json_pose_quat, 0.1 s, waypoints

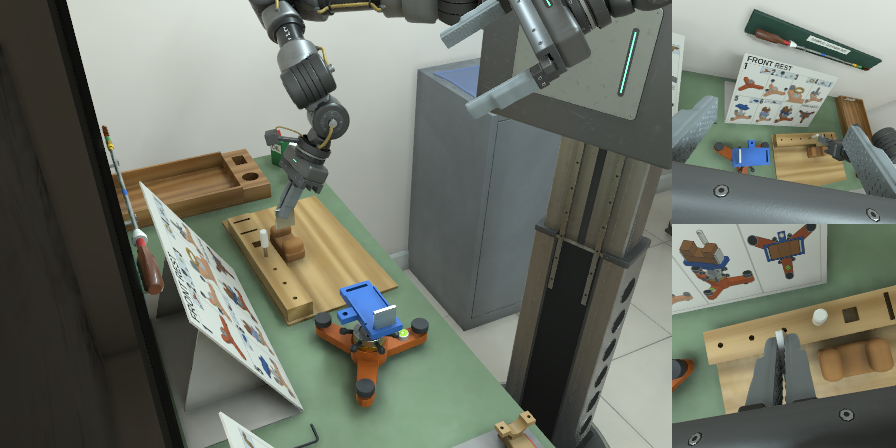R 404 -418 170, 47 -16 -87, -33 -94 -1, 5. L 481 26 591, 51 -65 -56, -57 -75 34, 110. Base. Camera 1062 406 843, -58 -59 -56, -71 71 -2
{"right": {"position": [0.404, -0.418, 0.170], "rotation": [0.041, 0.952, -0.164, 0.256], "gripper": 0.005}, "left": {"position": [0.481, 0.026, 0.591], "rotation": [0.289, 0.858, -0.209, 0.369], "gripper": 0.110}, "base": [0.000, 0.000, 0.000]}

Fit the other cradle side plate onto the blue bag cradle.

{"right": {"position": [0.428, -0.272, 0.184], "rotation": [0.043, 0.953, -0.155, 0.257], "gripper": 0.000}, "left": {"position": [0.482, 0.026, 0.590], "rotation": [0.290, 0.858, -0.209, 0.368]}, "base": [-0.001, 0.000, 0.000]}
